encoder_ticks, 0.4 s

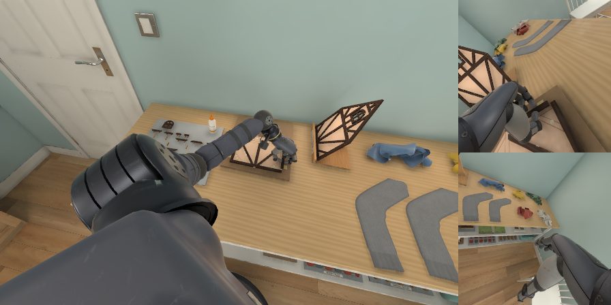R joints 70 122 -48 120 109 -69 6, 324 -487 409, 0 0 -100, 100 0 0, 96, tips 15 -12 123, 21 106 124, 4 106 125, -13 107 122, -28 104 102. L joints 21 31 -5 77 65 -75 -55, 553 317 21, 0 -6 -100, -64 77 -5, 1, tips 17 -34 106, 18 -57 108, 6 -44 68, -10 -41 61, -22 -40 55. Torso joints 745. Base. Head 55 50. Camera 95 63 652, 37 52 -77, 82 -58 0
2845,3433,1507,3419,3285,1264,2116,96,15,-12,123,21,106,124,4,106,125,-13,107,122,-28,104,102,2283,2405,1993,2927,2783,1197,1425,1,17,-34,106,18,-57,108,6,-44,68,-10,-41,61,-22,-40,55,745,0,0,2048,2671,2617

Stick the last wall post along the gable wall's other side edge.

2845,3433,1507,3419,3285,1264,2116,96,15,-12,123,21,106,124,4,106,125,-13,107,122,-28,104,102,2289,2400,1991,2901,2789,1197,1413,0,17,-37,105,19,-53,107,6,-44,68,-10,-41,61,-21,-40,55,745,0,0,2048,2670,2617
